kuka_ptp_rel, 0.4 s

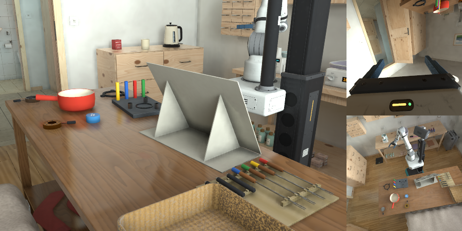R joints 69 23 123 69 99 35, 379 -248 361, 72 69 -7, -69 73 4, 110. Torso joints 513. Base. Camera -785 1283 449, 71 -63 -31, -66 -75 1

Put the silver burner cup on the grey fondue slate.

SET_base({forward 76.2, left 0.0, turn_left 0.00})
